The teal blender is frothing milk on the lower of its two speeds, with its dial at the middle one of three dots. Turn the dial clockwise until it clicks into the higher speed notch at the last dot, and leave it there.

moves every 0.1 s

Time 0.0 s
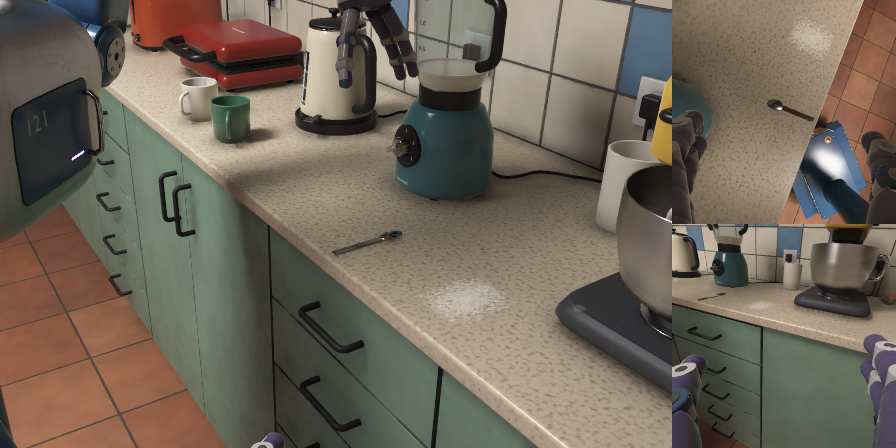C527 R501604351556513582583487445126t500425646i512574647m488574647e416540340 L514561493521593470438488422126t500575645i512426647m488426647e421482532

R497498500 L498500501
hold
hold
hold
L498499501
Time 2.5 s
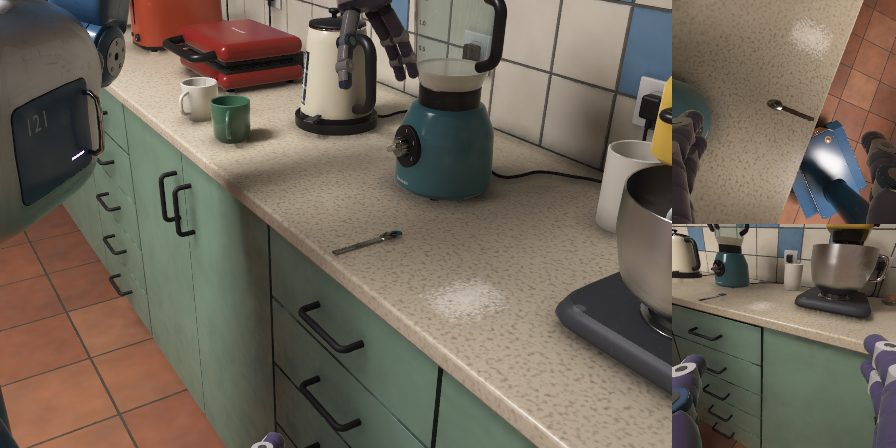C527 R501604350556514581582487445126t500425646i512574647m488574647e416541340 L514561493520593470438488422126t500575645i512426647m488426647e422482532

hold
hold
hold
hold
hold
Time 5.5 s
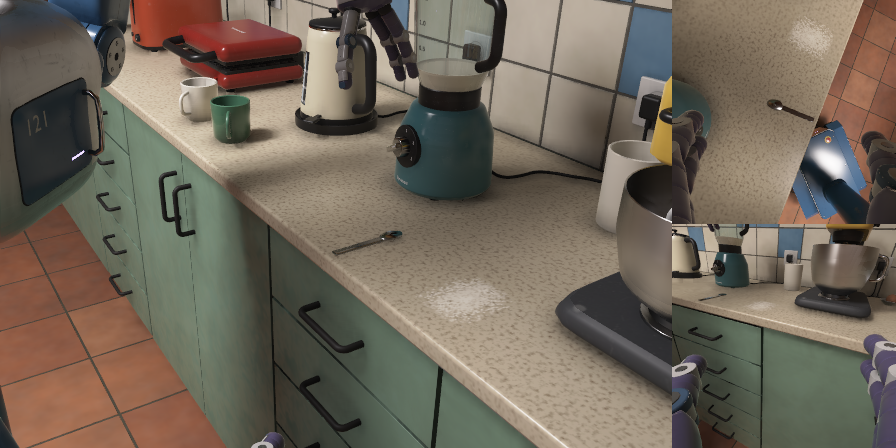C527 R501604350556514581582487445126t500425646i512574647m488574647e416541340 L514561493520593470438488422126t500575645i512426647m488426647e422482532

hold
hold
hold
hold
hold
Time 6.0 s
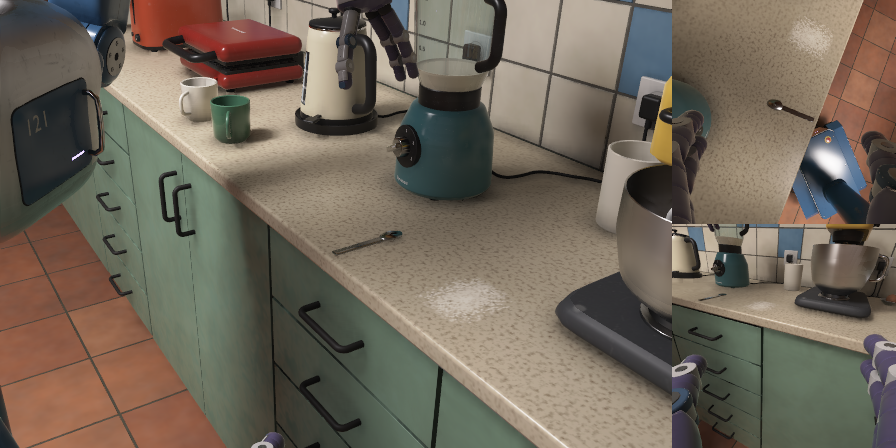C527 R501604350556514581582487445126t500425646i512574647m488574647e416541340 L514561493520593470438488422126t500575645i512426647m488426647e422482532

hold
hold
hold
hold
hold
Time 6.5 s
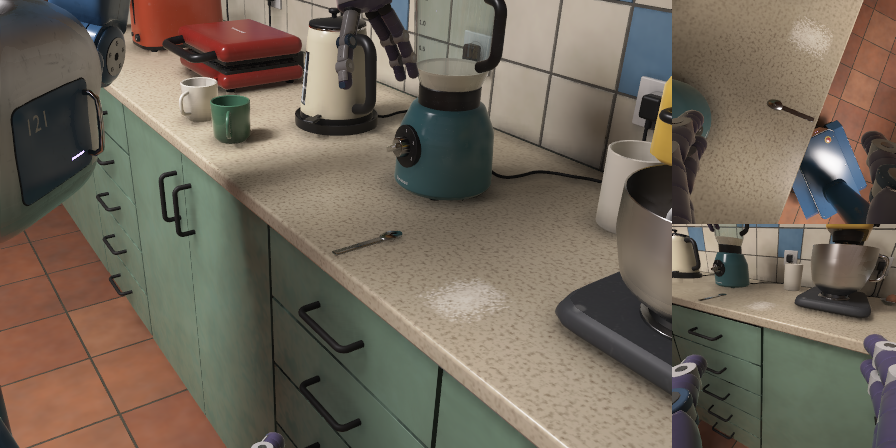C527 R501604350556514581582487445126t500425646i512574647m488574647e416541340 L514561493520593470438488422126t500575645i512426647m488426647e422482532

hold
hold
hold
hold
hold
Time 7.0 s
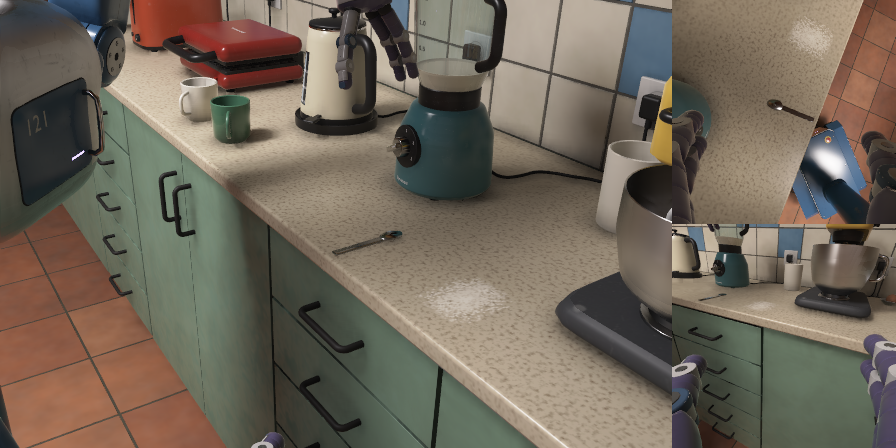C527 R501604350556514581582487445126t500425646i512574647m488574647e416541340 L514561493520593470438488422126t500575645i512426647m488426647e422482532

hold
hold
hold
hold
hold
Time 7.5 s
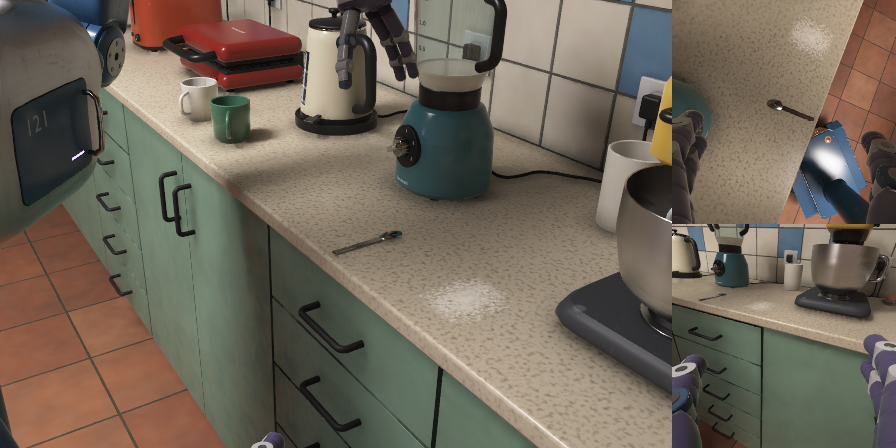C527 R501604350556514581582487445126t500425646i512574647m488574647e416541340 L514561493520593470438488422126t500575645i512426647m488426647e422482532

hold
hold
hold
hold
hold
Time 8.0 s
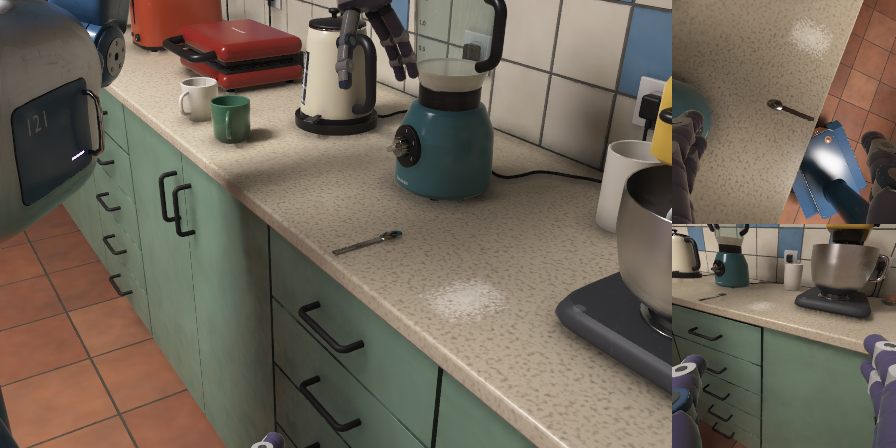C527 R501604350556514581582487445126t500425646i512574647m488574647e416541340 L514561493520593470438488422126t500575645i512426647m488426647e422482532

hold
hold
hold
hold
hold
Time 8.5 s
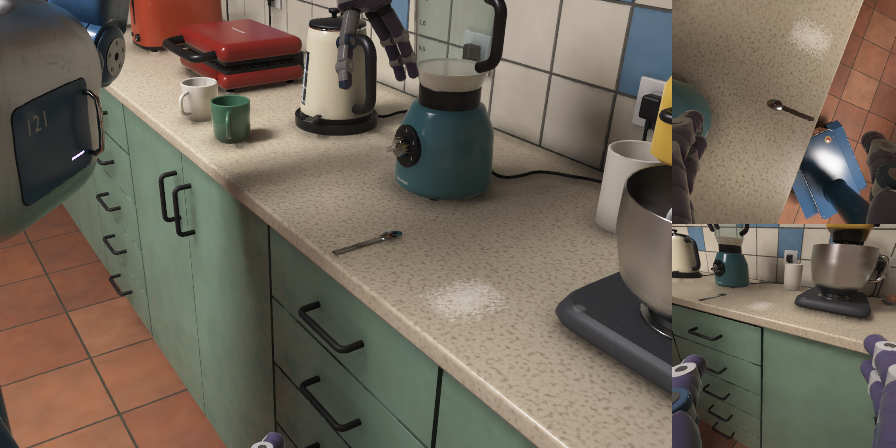C527 R501604350556514581582487445126t500425646i512574647m488574647e416541340 L514561493520593470438488422126t500575645i512426647m488426647e422482532

hold
hold
hold
hold
hold
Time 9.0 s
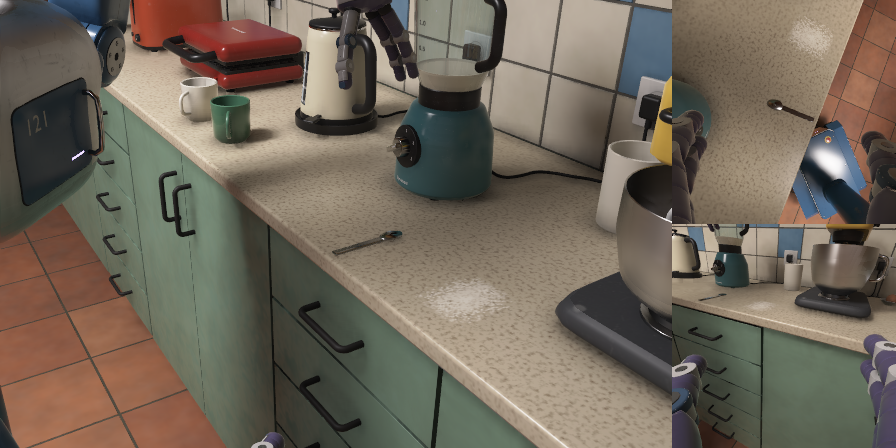C527 R501604350556514581582487445126t500425646i512574647m488574647e416541340 L514561493520593470438488422126t500575645i512426647m488426647e422482532

hold
hold
hold
hold
hold
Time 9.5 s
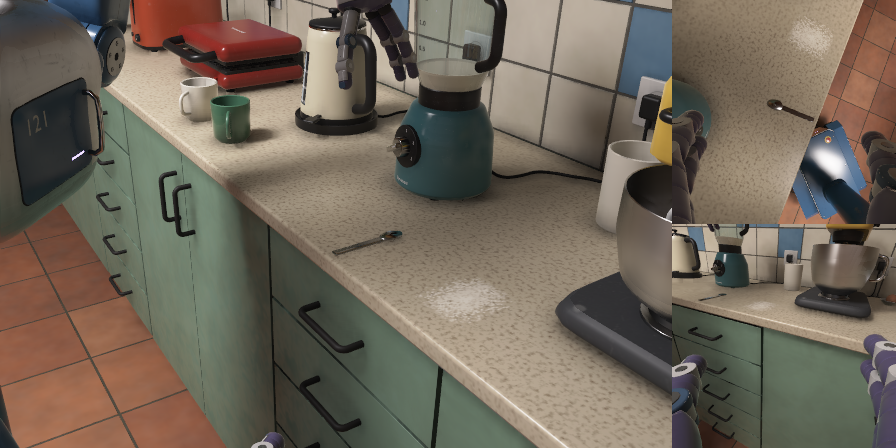C527 R501604350556514581582487445126t500425646i512574647m488574647e416541340 L514561493520593470438488422126t500575645i512426647m488426647e422482532

hold
hold
hold
hold
hold
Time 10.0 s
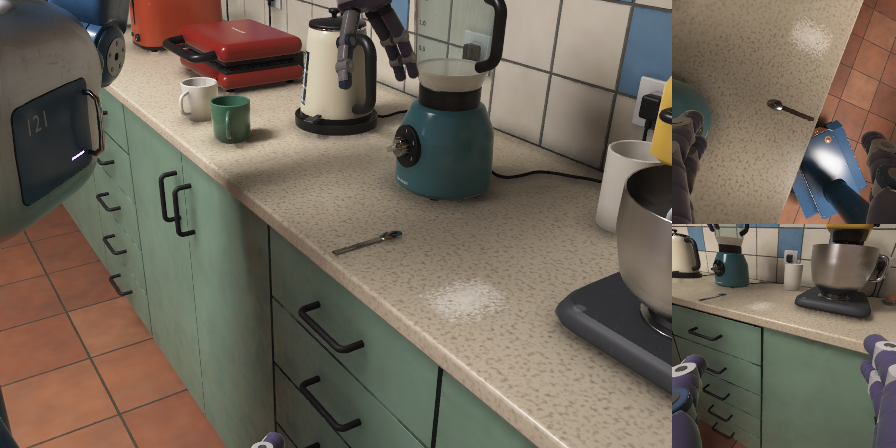C527 R501604350556514581582487445126t500425646i512574647m488574647e416541340 L514561493520593470438488422126t500575645i512426647m488426647e422482532

hold
hold
hold
hold
hold
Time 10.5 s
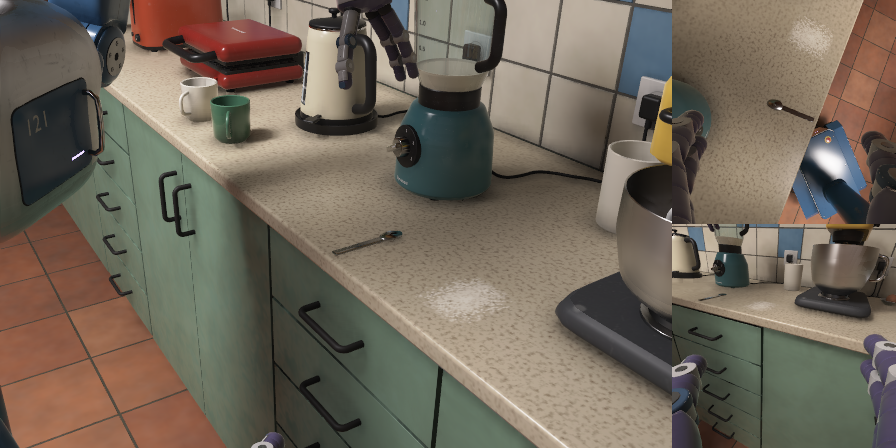C527 R501604350556514581582487445126t500425646i512574647m488574647e416541340 L514561493520593470438488422126t500575645i512426647m488426647e422482532

hold
hold
hold
hold
hold
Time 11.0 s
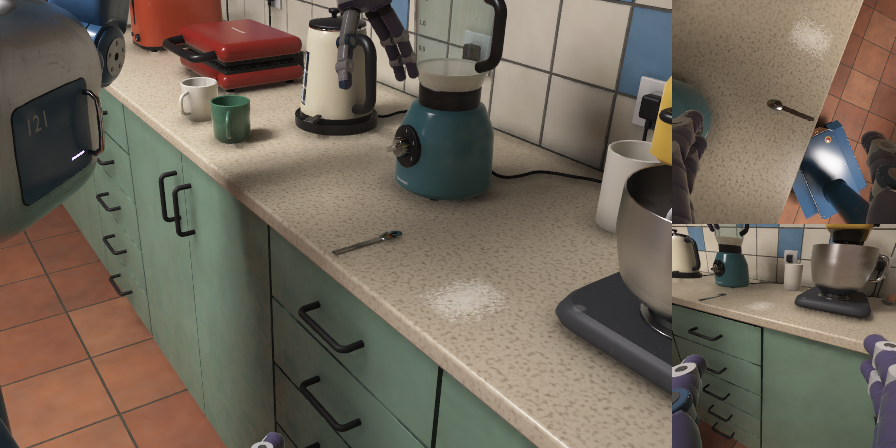C527 R501604350556514581582487445126t500425646i512574647m488574647e416541340 L514561493520593470438488422126t500575645i512426647m488426647e422482532

hold
hold
hold
hold
hold
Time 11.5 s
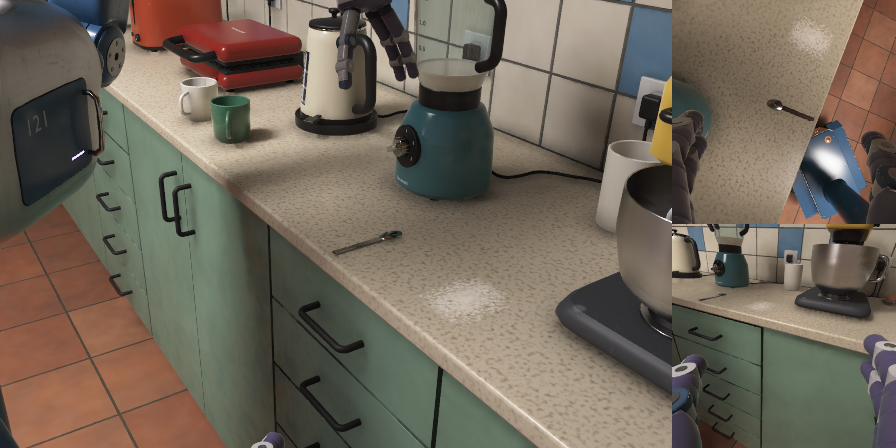C527 R501604350556514581582487445126t500425646i512574647m488574647e416541340 L514561493520593470438488422126t500575645i512426647m488426647e422482532

hold
hold
hold
hold
hold
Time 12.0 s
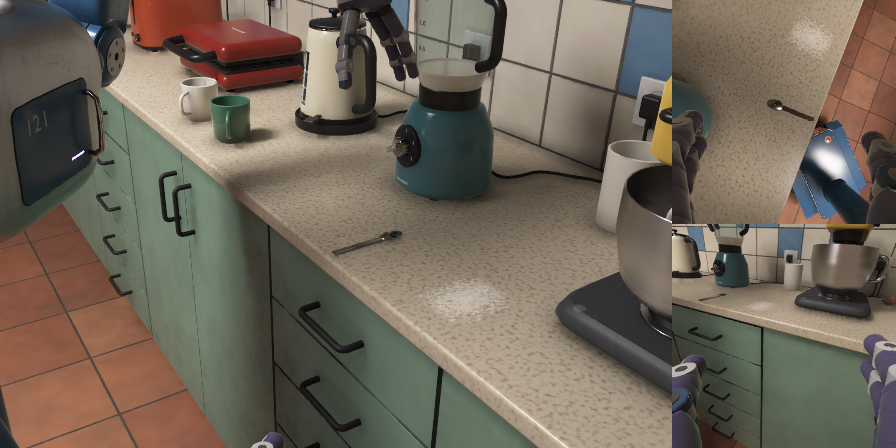C527 R501604350556514581582487445126t500425646i512574647m488574647e416541340 L514561493520593470438488422126t500575645i512426647m488426647e422482532

hold
hold
hold
hold
hold
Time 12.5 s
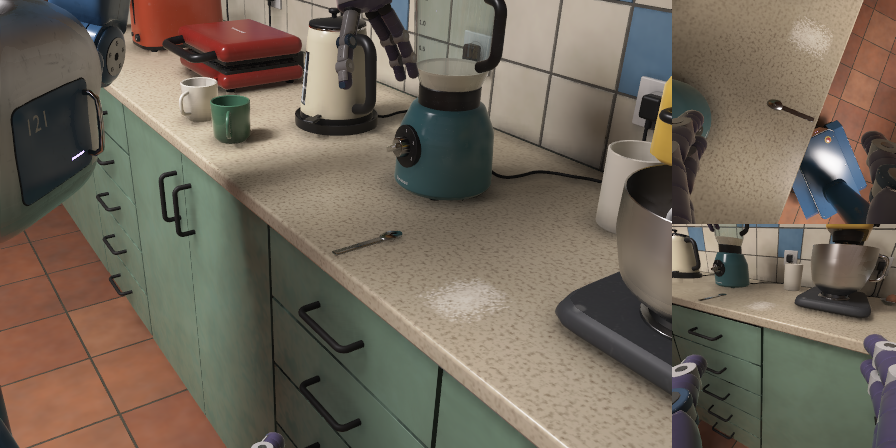C527 R501604350556514581582487445126t500425646i512574647m488574647e416541340 L514561493520593470438488422126t500575645i512426647m488426647e422482532

hold
hold
hold
hold
hold
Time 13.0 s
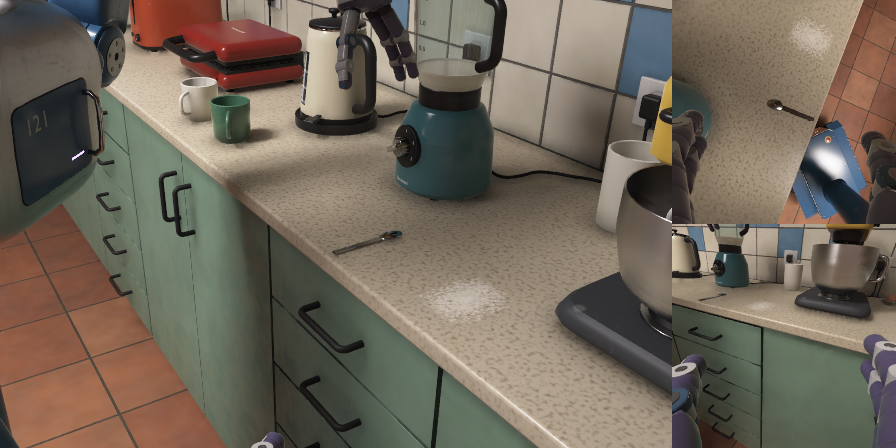C527 R501604350556514581582487445126t500425646i512574647m488574647e416541340 L514561493520593470438488422126t500575645i512426647m488426647e422482532

hold
hold
hold
hold
hold
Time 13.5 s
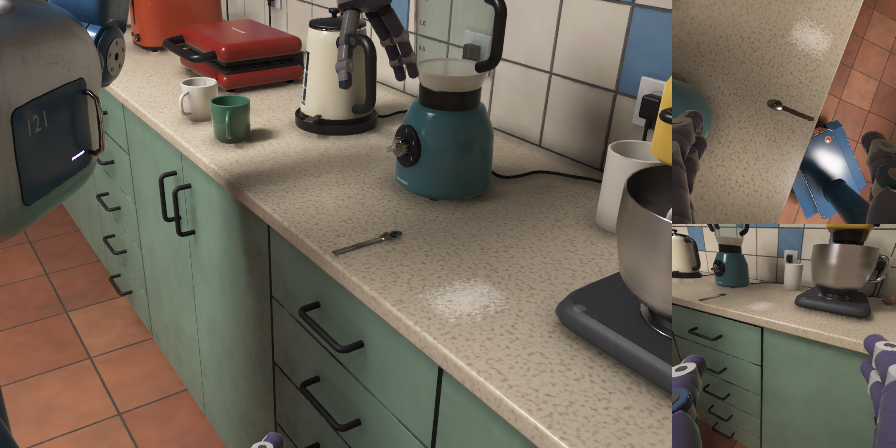C527 R501604350556514581582487445126t500425646i512574647m488574647e416541340 L514561493520593470438488422126t500575645i512426647m488426647e422482532

hold
hold
hold
L502505498501500497500t500492500i500508500m500508500
L507513495503500493500t500488500i500512500m500512500
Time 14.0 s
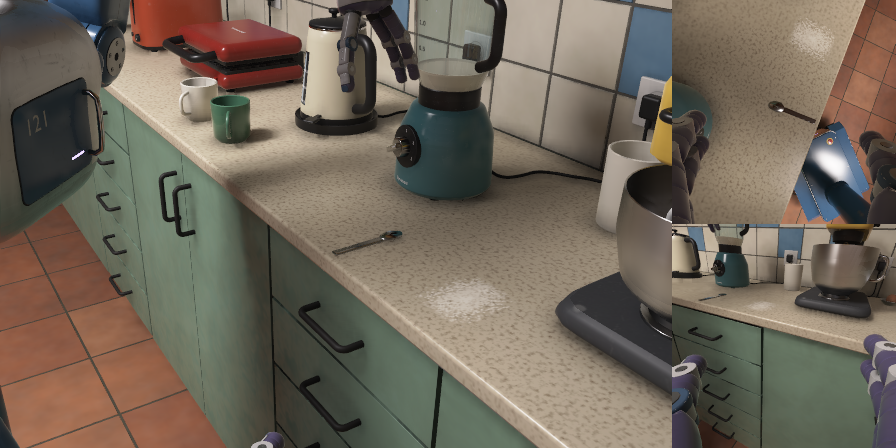C527 R501604350556514581582487445126t500425646i512574647m488574647e416541340 L515563493523593470438491422123t500571646i512431647m488431647e422482531

L511521493504501490500t500489500i500511500m500511500
L513526493505501487500t500491500i500511500m500511500
L514528493506500485500t500493500i500511500m500511500
L514530494506500483500t500494500i500511500m500511500
L512529495506501482500t500494500i500511500m500511500
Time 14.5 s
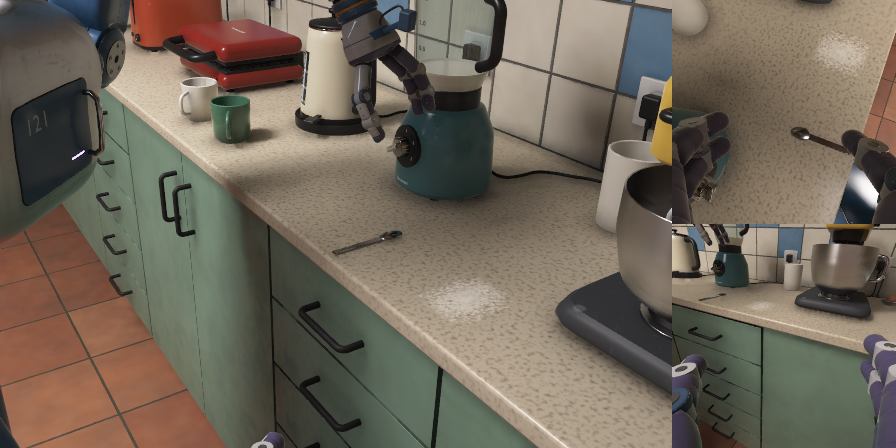C527 R501604350557514581582487445126t500425646i512574647m488574647e416541340 L523577489544587479437514423092t500557646i512448647m488448647e425482521

L509528496506501482500t500494500i500511500m500511500
L506524499506500482500t500493500i500504500m500504500
L504522501506500482500t500492500i500504500m500504500
L502519502506500482500t500491500
L501518502506500482500t500497500i500507500m500507500
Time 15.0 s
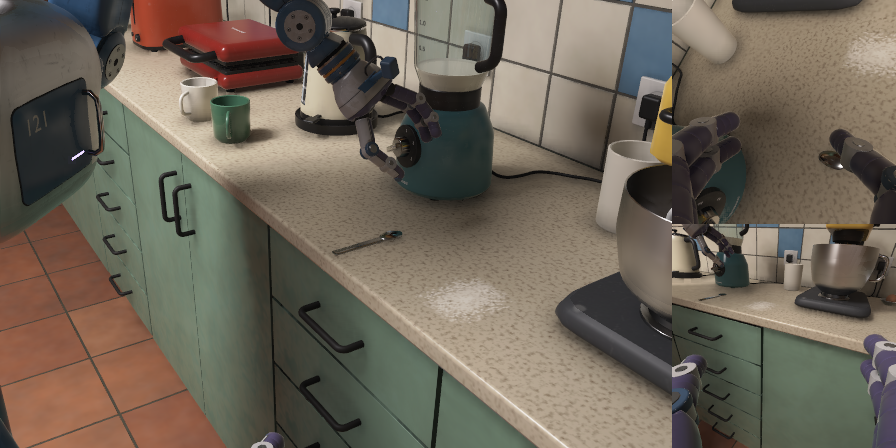C527 R501604350556514581582487445126t500425646i512574647m488574647e416541340 L527589489569571488445540427073t500546646i512456647m488456647e430484509

L500517504506500482500i500501500m500501500
L499514505506500482500t500498500
L498512506506499482500t500492499i500505499m500505499
L497510507507499482500t500483498i500513499m500513499
L495510508507498482500t500500499i500499500m500499500
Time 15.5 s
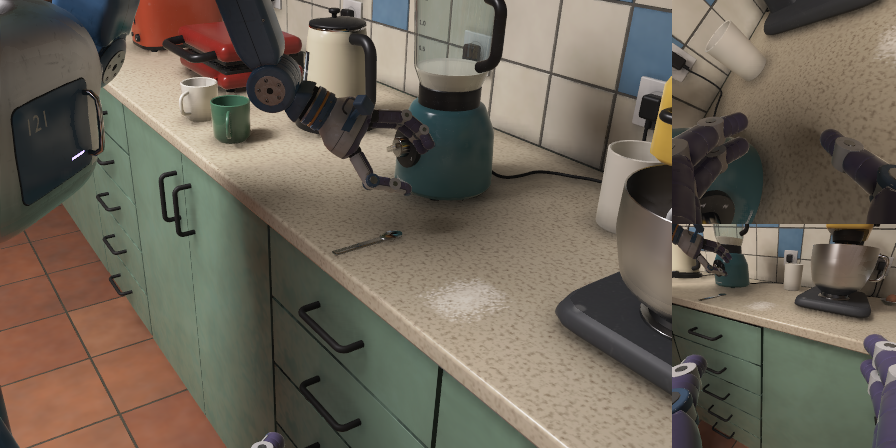C527 R501604350557514581582487445126t500425646i512574647m488574647e416541340 L528595492587548495462563433054t500536645i512465646m488465646e439491496

L494508509507497483500t500505500
L493507511507497483500
L491506512507496483500
L488506514507495483500
L485506516508494484500
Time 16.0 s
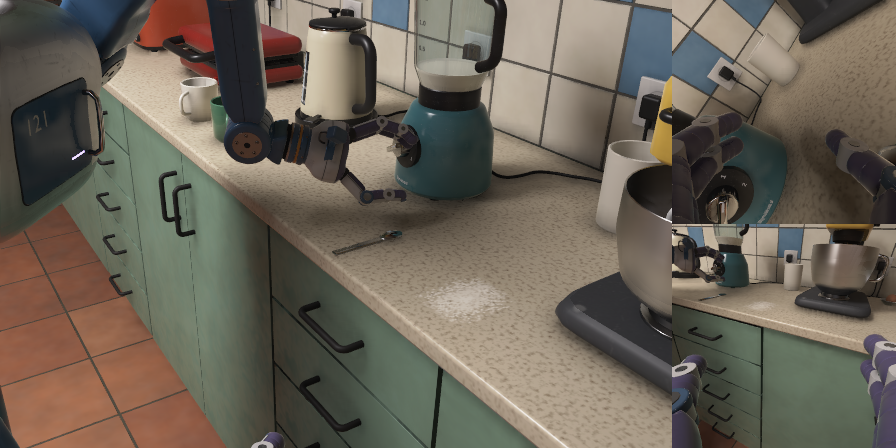C527 R501604350557514581582487445126t500425646i512574647m488574647e416541340 L524599499598521506487579440069t500544645i512458647m488458647e451505486

L481504520508492485500
L478504524508490487500
L476503527507487489500
L478502527505487492500
L480501525503488495500
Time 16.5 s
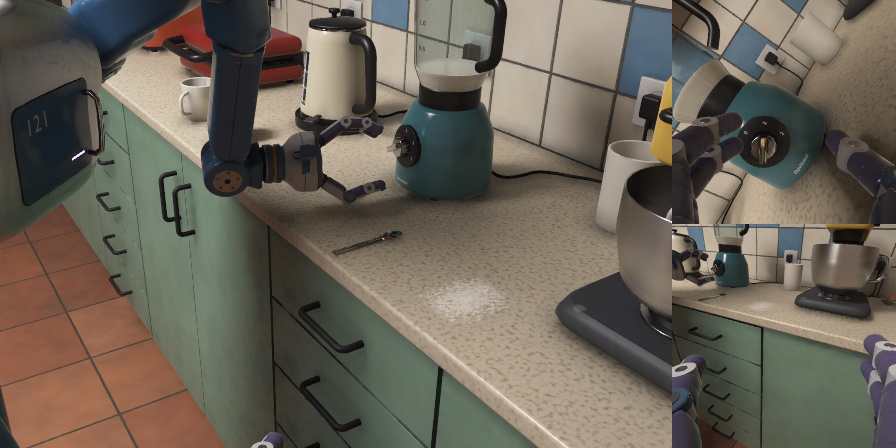C527 R501604350556514581582487445126t500425646i512574647m488574647e416541340 L514600512597501525512586450069t500544645i512457647m488457647e459519480

L482501523502489497500
L486501517502491498500
L489502512501493499500
L493501506
L496500502500498500500
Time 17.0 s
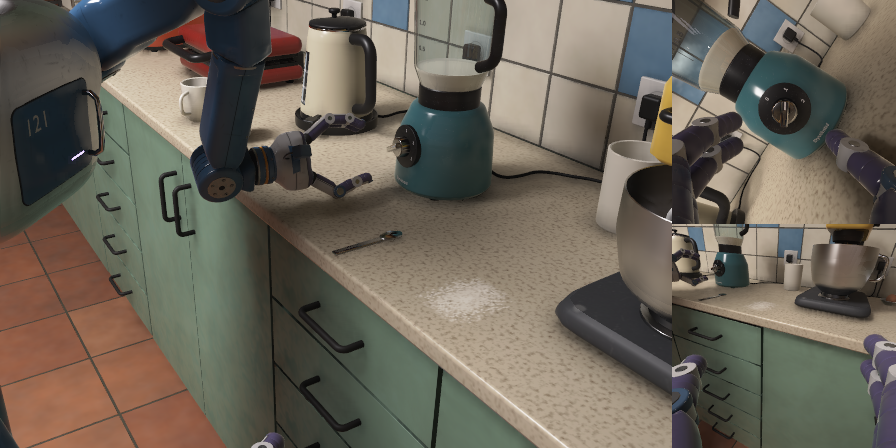C527 R501604350556514581582487445126t500425646i512574647m488574647e416541340 L509600519593499536519587454069t500544645i512457647m488457647e461523479

hold
hold
hold
hold
L497500499
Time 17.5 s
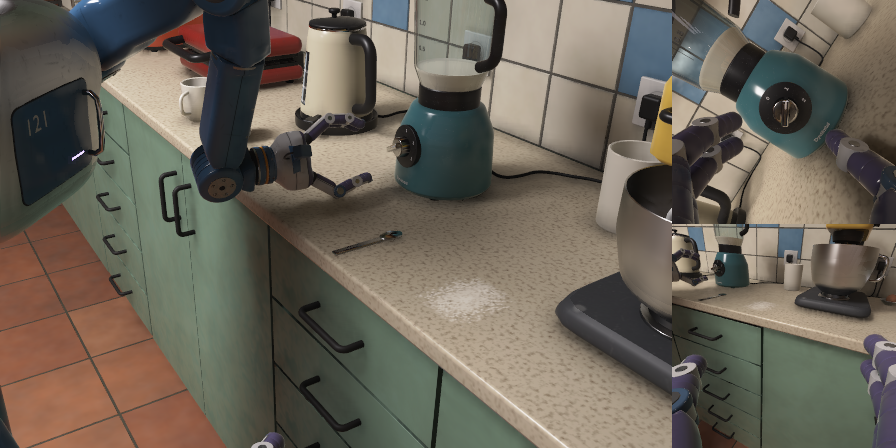C527 R501604350556514581582487445126t500425646i512574647m488574647e416541340 L509600519593499536519587454069t500544645i512457647m488457647e461523478

L496500499
hold
hold
hold
hold
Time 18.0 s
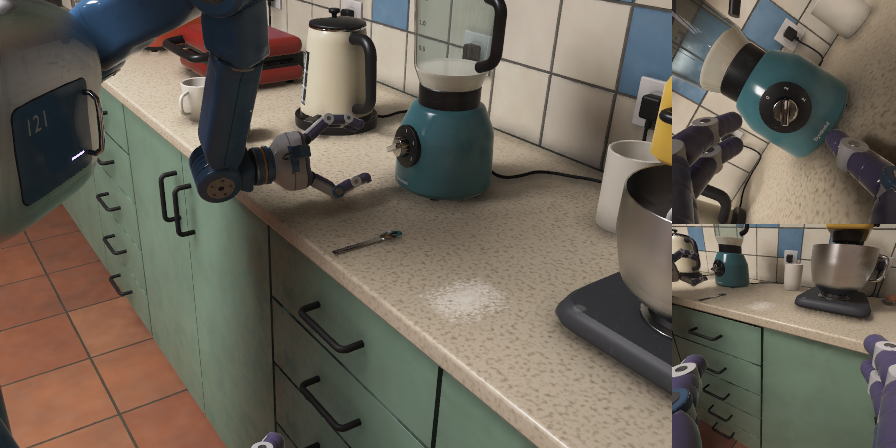C527 R501604350556514581582487445126t500425646i512574647m488574647e416541340 L508600519593499536519587454069t500544645i512457647m488457647e461523478

hold
hold
hold
hold
hold
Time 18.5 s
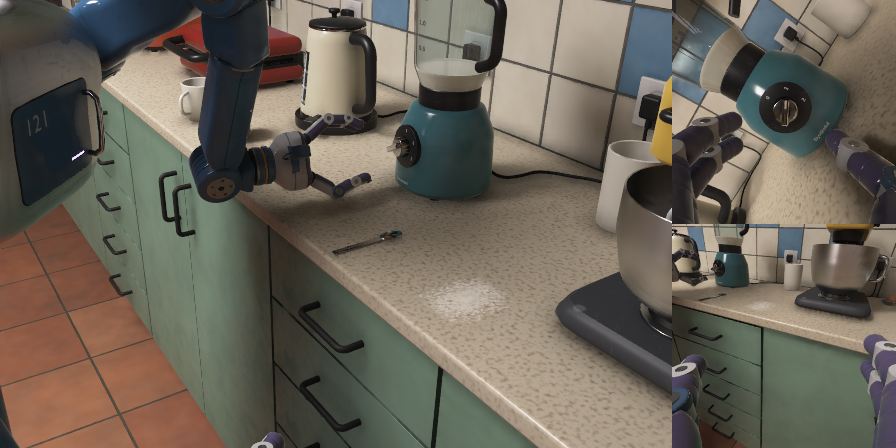C527 R501604350556514581582487445126t500425646i512574647m488574647e416541340 L508600519593499536519587454069t500544645i512457647m488457647e461523478

hold
hold
hold
hold
hold
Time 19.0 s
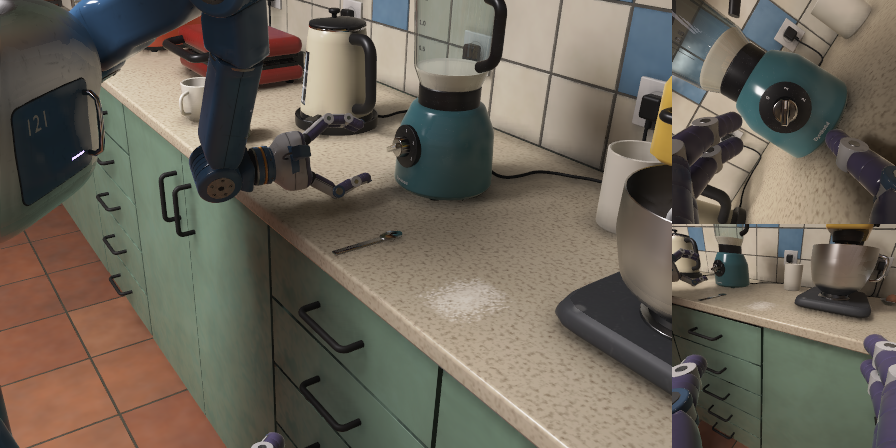C527 R501604350556514581582487445126t500425646i512574647m488574647e416541340 L508600519593499536519587454069t500544645i512457647m488457647e461523478

hold
hold
hold
hold
hold
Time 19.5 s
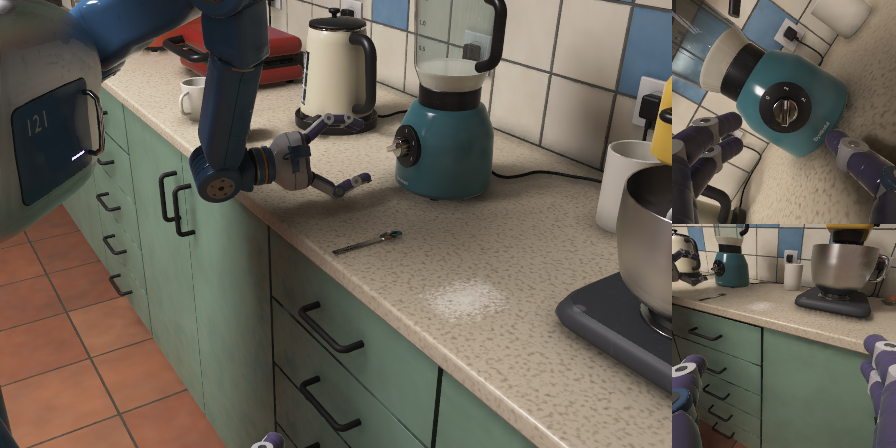C527 R501604350556514581582487445126t500425646i512574647m488574647e416541340 L508600519593499536519587454069t500544645i512457647m488457647e461523478

hold
hold
hold
hold
hold
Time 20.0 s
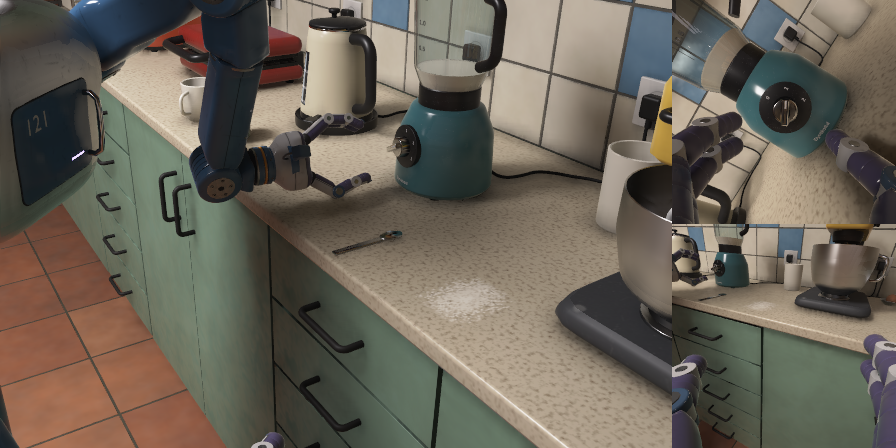C527 R501604350556514581582487445126t500425646i512574647m488574647e416541340 L508600519593499536519587454069t500544645i512457647m488457647e461523478

hold
hold
hold
L506500503500502500500t500490500i500509500m500509500
L516500507499503500500t500488500i500512500m500512500
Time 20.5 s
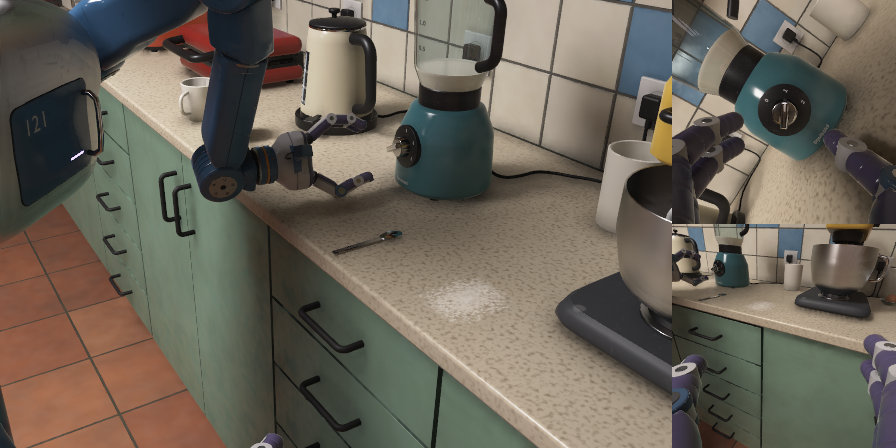C527 R501604350556514581582487445126t500425646i512574647m488574647e416541340 L510600519594499535518587454062t500540645i512461647m488461647e462523481

L524501512499504500500t500492500i500507500m500507500
L528501513499505500500t500496499i500503499m500503499
L524500512t500496500i500505500m500505500
L518498509t500495500
L512498505
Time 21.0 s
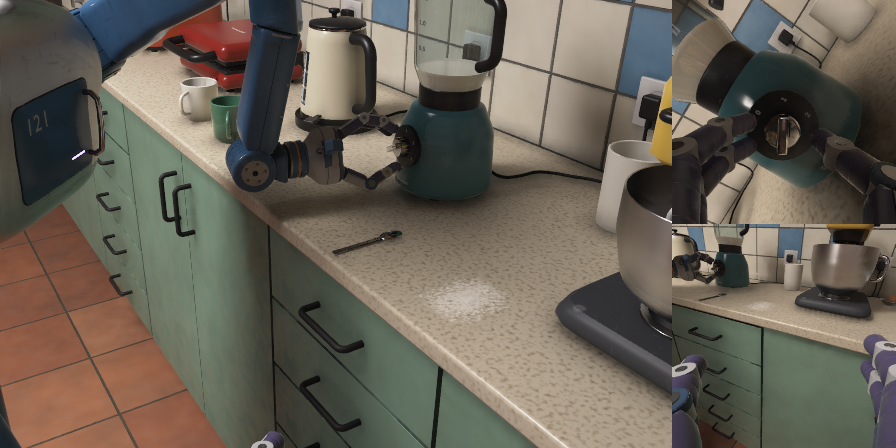C527 R501604350556514581582487445126t500425646i512574647m488574647e416541340 L523601524595499531516586452043t500530645i512470647m488470647e470520511

L507499503t500499500i500501500m500501500
L502500502t500493499i500506499m500506499
Lt500500501i500501500m500501500
Lt500494499i500505499m500505499
Lt500497500i500504500m500504500
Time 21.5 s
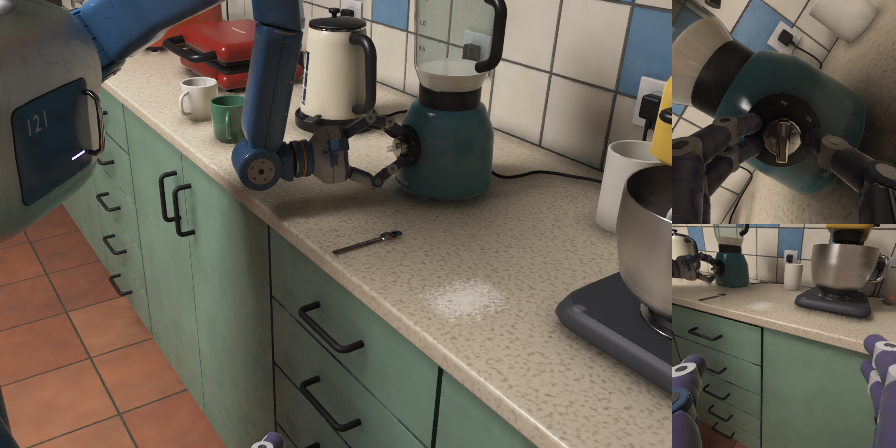C527 R501604350556514581582487445126t500425646i512574647m488574647e416541340 L524601525595499530516586452035t500526645i512474646m488474646e470520514

Lt500495500
Lt500496501i500504501m500504501
Lt500496500i500504500m500504500
Lt500501500i500505500m500505500
Li500505500m500501500
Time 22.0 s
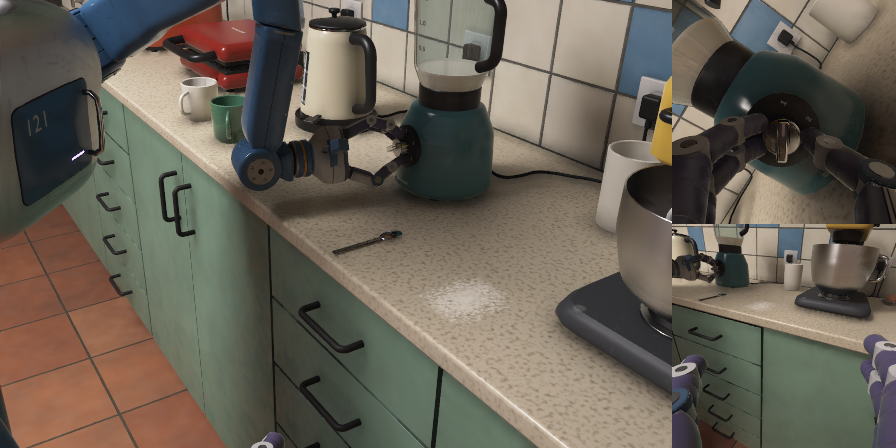C527 R501604350556514581582487445126t500425646i512574647m488574647e416541340 L524601524595499530516586452027t500523646i512479647m488479647e470520514

Lt500494498i500504499m500504499
Lt500487496i500507498m500507498
L499500501t500485495i500509496m500510496
Lt500489497i500508497m500508497
Li500509497m500509497
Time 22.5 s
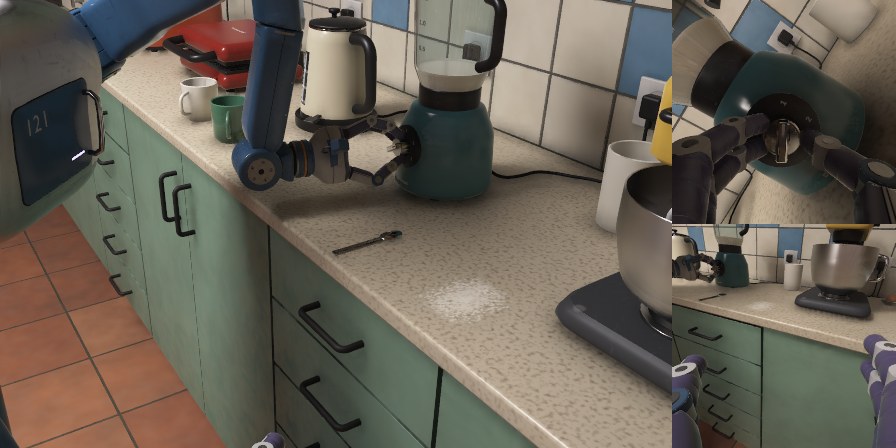C527 R501604350556514581582487445126t500425646i512574647m488574647e416541340 L524601524595500530516586452024t500521645i512480646m488480646e470520514

hold
Lt500489496
Lt500488496
hold
L498499502i500510497m500510497
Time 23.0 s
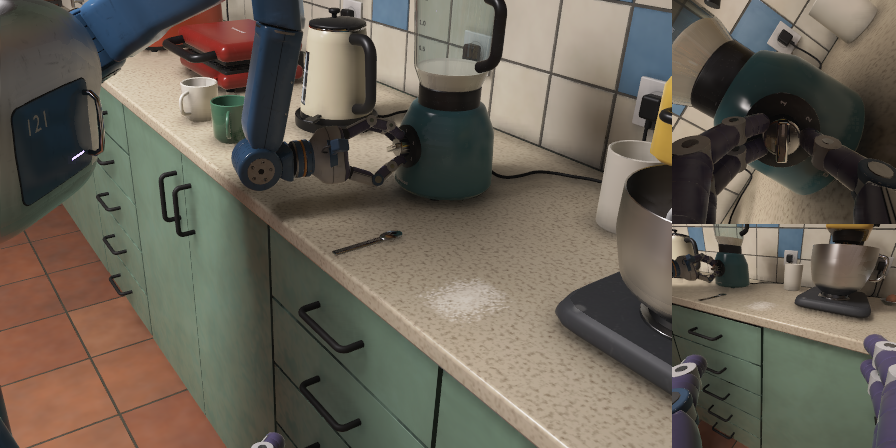C527 R501604350556514581582487445126t500425646i512574647m488574647e416541340 L524601524595500530516586452024t500521645i512480646m488480646e470520515

Lt500487496
L499499503
Lt500485495i500511497m500511497
Li500511496
hold
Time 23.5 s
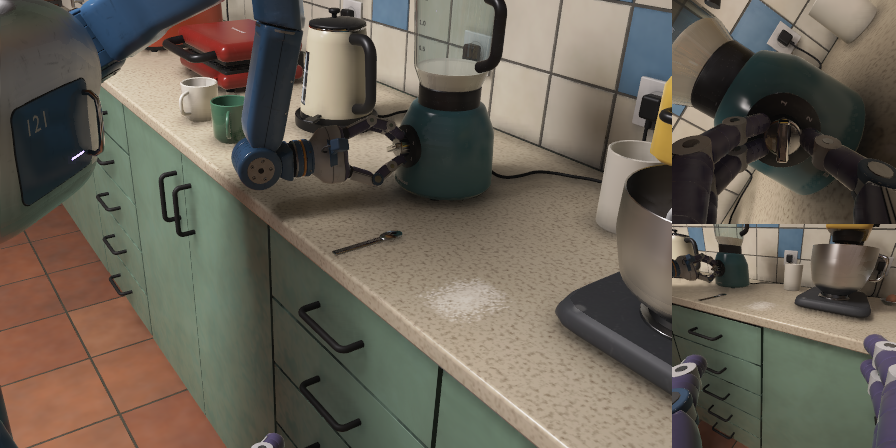C527 R501604350556514581582487445126t500425646i512574647m488574647e416541340 L524601525595500530515586452024t500521645i512481646m488481646e470520515

L499499502501500500500
L499499502504500501500
L499499502508501503500
L499499502513501506500
L499499502516501507500
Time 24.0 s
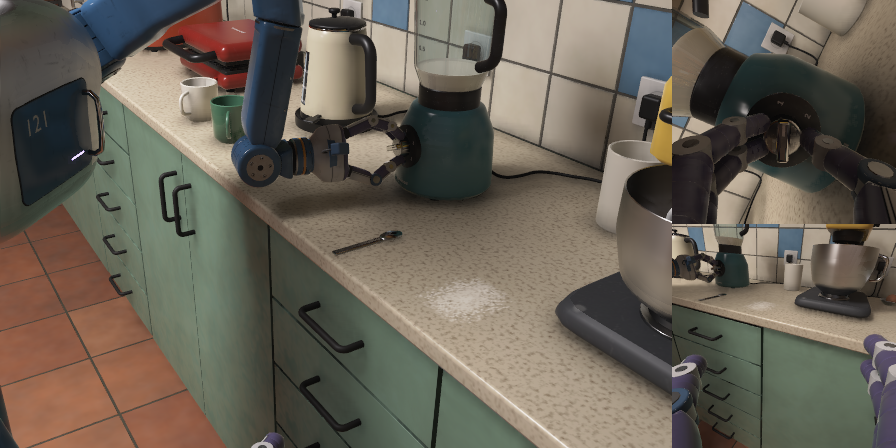C527 R501604350556514581582487445126t500425646i512574647m488574647e416541340 L524601525596502529509593464023t500521645i512481646m488481646e470519517

L499499502518501507500
L499499502519501508500
L499499502518501508500
L499499502518501508500
L499499502518501508500
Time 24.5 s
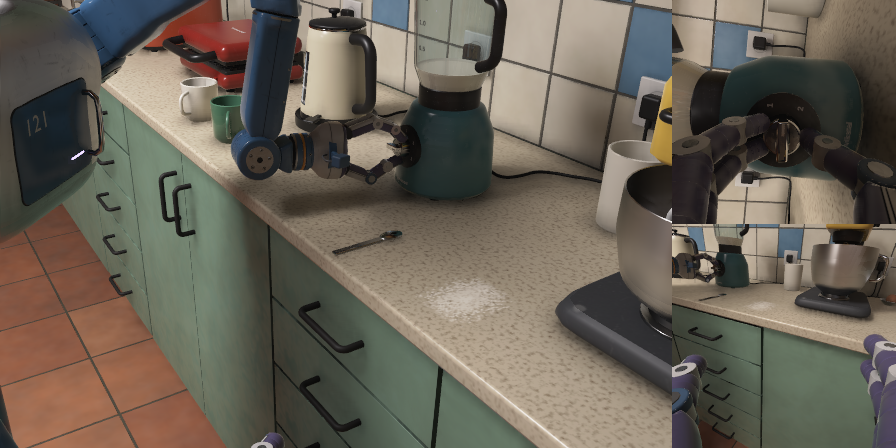C527 R501604350556514581582487445126t500425646i512574647m488574647e416541340 L524601525596506528495600495023t500521645i512480646m488480646e469517520

L499499502518501508500
L499499502518502507500
L499499502518502507500
L499499502518501508500
L499498501518501508500
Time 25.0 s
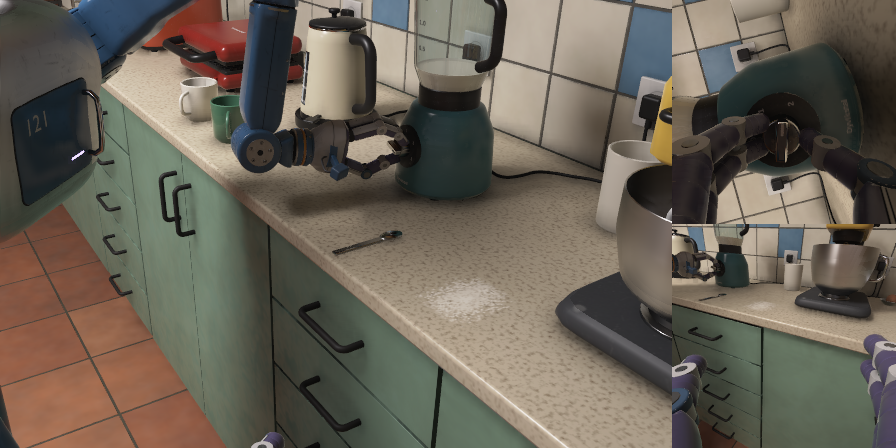C527 R501604350556514581582487445126t500425646i512574647m488574647e416541340 L524601525595511529481595526023t500521645i512480646m488480647e467514521

L499498501516501507500
L499499501513501505500
L499499501510501504500
L499499501507501503500
L499499501504500502500
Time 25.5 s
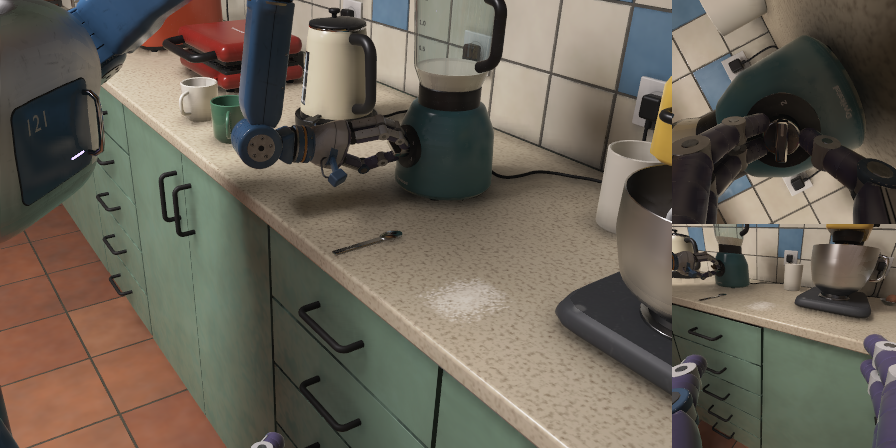C527 R501604350556514581582487445126t500425646i512574647m488574647e416541340 L524601525595514529474586544023t500520645i512480646m488480647e465512520

hold
hold
hold
Lt500492497i500506498m500506498
L498499501t500499500i500501500m500501500
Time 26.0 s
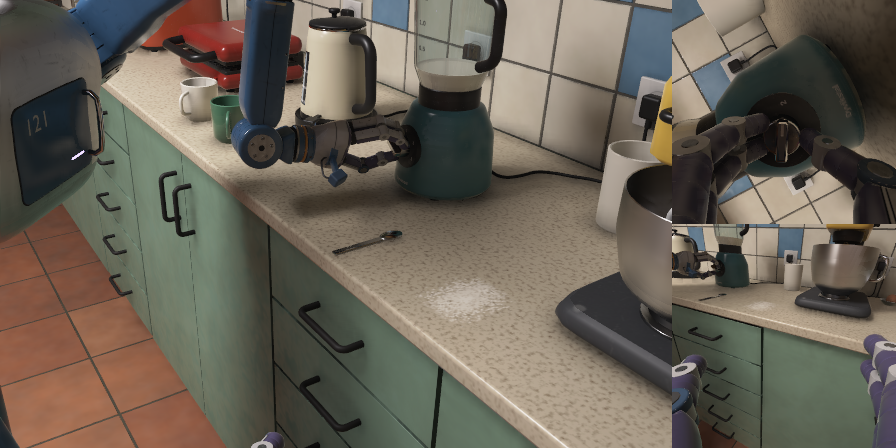C527 R501604350556514581582487445126t500425646i512574647m488574647e416541340 L524601525594514530473586544024t500521645i512480646m488480647e465512519

L496499500501500499500t500502500i500498500m500498500
L494498500t500504500i500496500m500496500
L488496499502498497500t500509500i500491500m500490500
L482492499503496494500t500521500i500479500m500479500
L476489499505494491500t500530500i500470500m500470500
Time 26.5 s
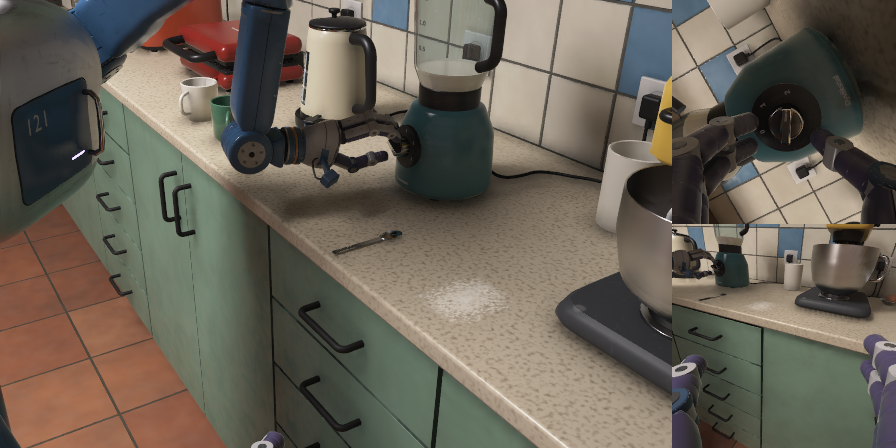C527 R501604350556514581582487445126t500425646i512574647m488574647e416541340 L519598524594507533477586546053t500536646i512466647m488466647e465512511

L473485500507492489500t500528500i500471500m500472500
L474484502507490488500m500481499
L475483504507490487500
L477482505507490487500
L478482506508490488500
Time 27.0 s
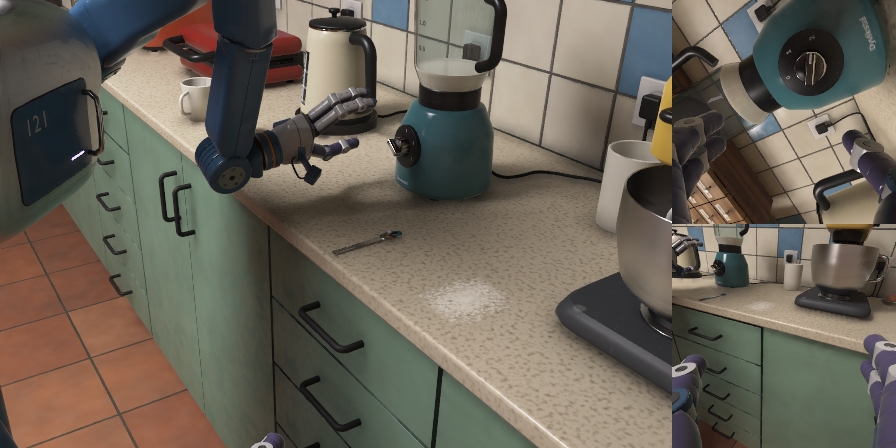C527 R501604350556514581582487445126t500425646i512574647m488574647e416541340 L507589526587484547487583554099t500559646i512442647m488442647e463519486

L479482506507490488500
L482484506506492489500
L486487505505493492500
L490491504504495494500
hold
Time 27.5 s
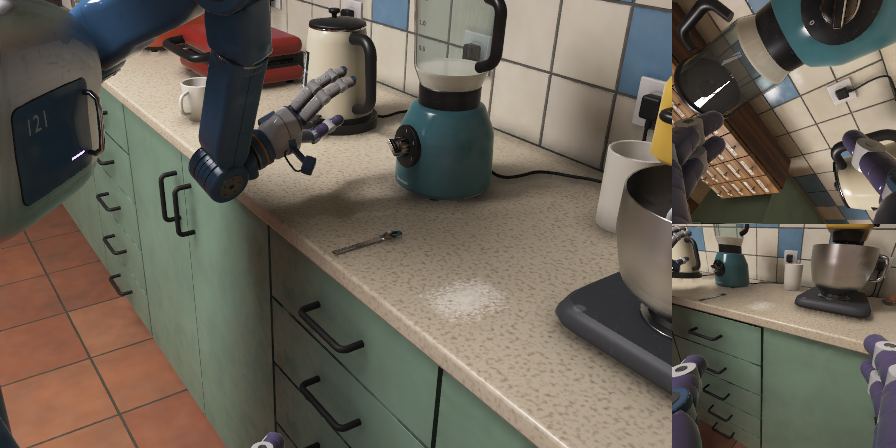C527 R501604350556514581582487445126t500425646i512574647m488574647e416541340 L501582529578467553492579561100t500559646i512442647m488442647e461523479

L496499500
hold
hold
hold
hold
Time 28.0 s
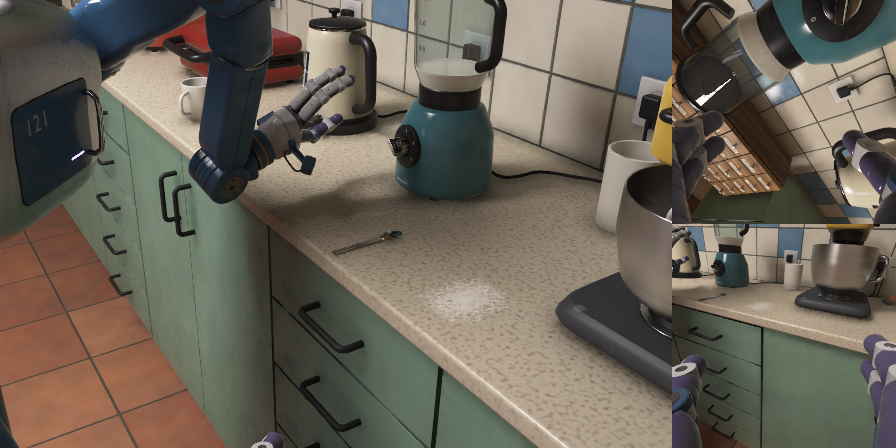C527 R501604350556514581582487445126t500425646i512574647m488574647e416541340 L500582529577466554492579561100t500559646i512442647m488442647e462523479

hold
hold
hold
hold
hold
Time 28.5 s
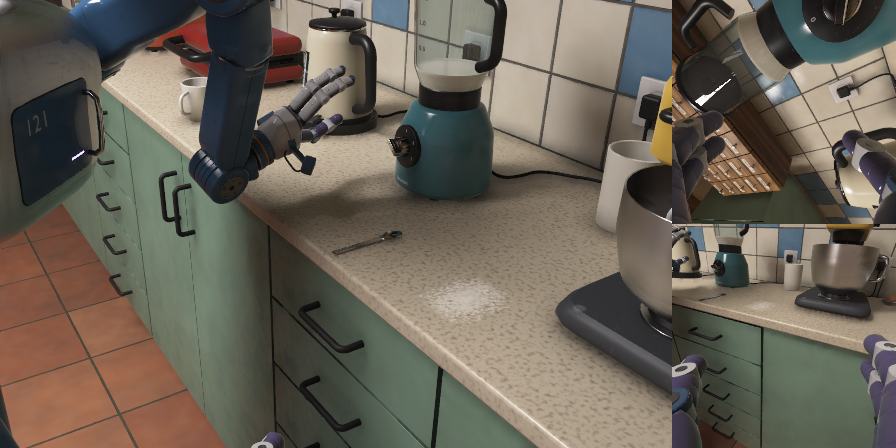C527 R501604350556514581582487445126t500425646i512574647m488574647e416541340 L500582529577466554492579561100t500559646i512442647m488442647e462523479

hold
hold
L497500499
hold
hold
